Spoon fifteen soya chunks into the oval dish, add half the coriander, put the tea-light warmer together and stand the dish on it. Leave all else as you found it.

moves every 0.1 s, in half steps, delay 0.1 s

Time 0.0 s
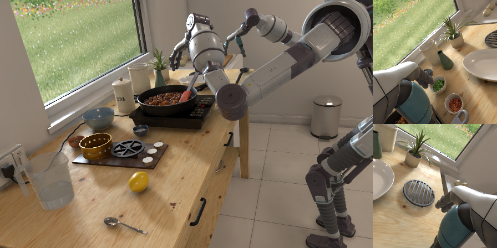C525 R568608728500600500422500563119t521486652i530630654m506630655e687607735 L490595623500600500578500437119t522514652i530370654m506370654e533606514

hold
R500492500e494504494 L500492500
R500472500501500501500e486504480 L500472500501500501500e503482506
R500450500e481494471 L500450500e506466509
R500440500e479482470 L501440499e507454510
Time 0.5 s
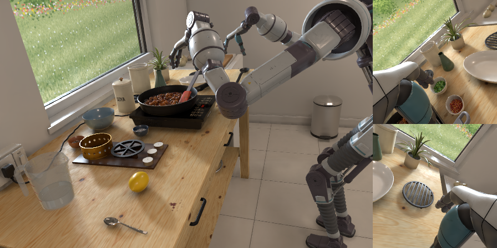C525 R567602728499600500422499563119t521486652i530630654m506630655e685607731 L490590623499600501578501437119t522514652i530370654m506370654e534602515

R500444500e481478469 L501444499e507454507
R500456500e486480469 L500454500e511456506
R499474499e495484466 L499474501e517464500
R500500497500500497500e498502466 L499500501499500499500e517482497
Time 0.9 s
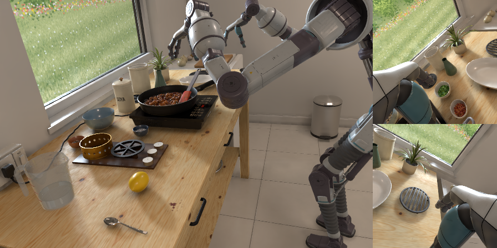C525 R567592728499600500422499563119t521486652i530630654m506630655e682603725 L490580623499600501578501437119t522514652i530370654m506370654e536593516

R500510500e496512479 L500510500e510498499
R500512500499500499500 L500510500
R499498501
hold
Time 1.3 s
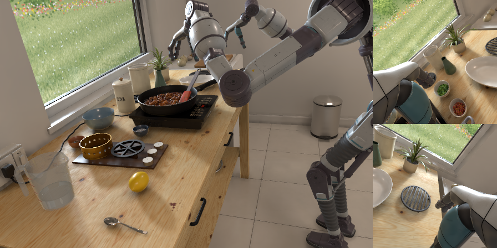C525 R567594728500600499422500563119t521486652i530630654m506630655e681605722 L490582623500600500578500437119t522514652i530370654m506370654e537593516

hold
B500498501
B500495503
B501491507
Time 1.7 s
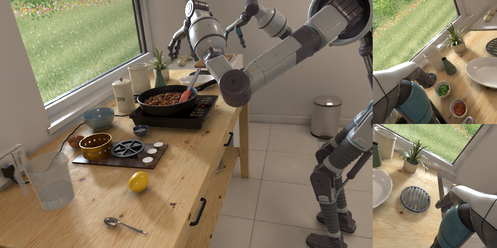C525 R567593728500600500422500563119t521486652i530630654m506630655e681604722 L490581622500600501578500437119t522514652i530370654m506370654e538593516

B501486510
B501481513
B502478515
B502474518
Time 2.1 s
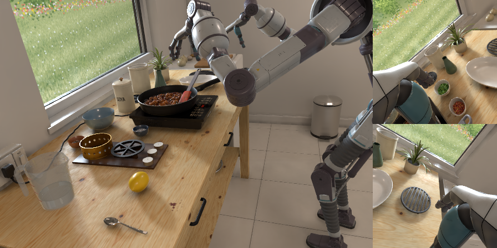C525 R566593730500600500420500560119t521486652i530630654m506630655e680604728 L493581621500600501580500440119t522514652i530370654m506370654e544593517

B502471520
B502468522
B503466524
B503464525
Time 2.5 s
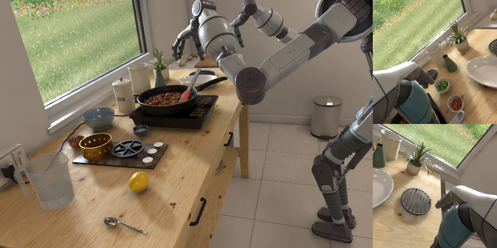C525 R564593733500600500416500555119t521486652i530630654m506630655e678604738 L498581620500600501584500445119t522514652i530370654m506370654e555593519

B503462526
B504461527
B504460528
B504461528
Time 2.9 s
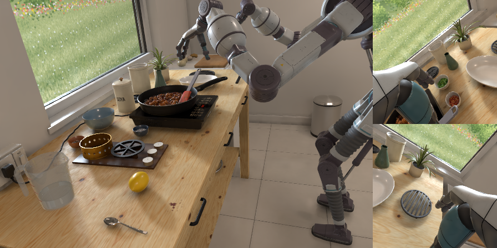C525 R561593737500600500412500548119t521486652i530630654m506630655e674604751 L504581619500600501588501452119t522514652i530370654m506370654e569593523

B503461527
B503462527
B503463526
B503465524
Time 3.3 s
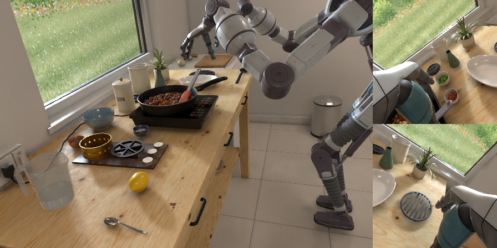C525 R557593740500600500409500541119t521486652i530630654m506630655e669604763 L510581618500600501591501459119t522514652i530370654m506370654e582593527

B503467522
B502470521
B502474519
B502477516
